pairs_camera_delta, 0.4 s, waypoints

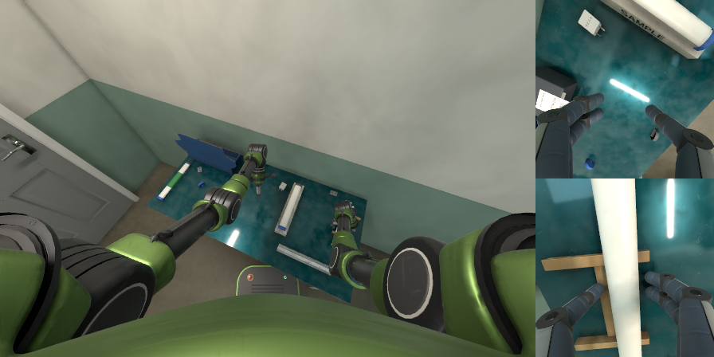R 423 287 1039, -2 50 87, -89 -40 21, 55, tips 0 -37 145, 12 35 147, -12 36 147. L -46 51 979, 0 51 86, 0 86 -51, 56, tips 0 37 146, 12 -36 147, -12 -36 147. Base. Camera 1060, 0 -51 -86

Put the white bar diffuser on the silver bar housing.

R: position x=+0 y=-3 z=-4 rotation rx=+0.0 ry=-0.1 rz=+0.1 grip=+1 thumb thumb_x=+0 thumb_y=+0 thumb_z=+0 index index_x=+0 index_y=+0 index_z=+0 middle middle_x=+0 middle_y=+1 middle_z=+0 | L: position x=+0 y=+0 z=+0 grip=+1 thumb thumb_x=+0 thumb_y=+0 thumb_z=+0 index index_x=+0 index_y=+0 index_z=+0 middle middle_x=+0 middle_y=+0 middle_z=+0 | base forward=+0 left=+0 turn_left=+0.0
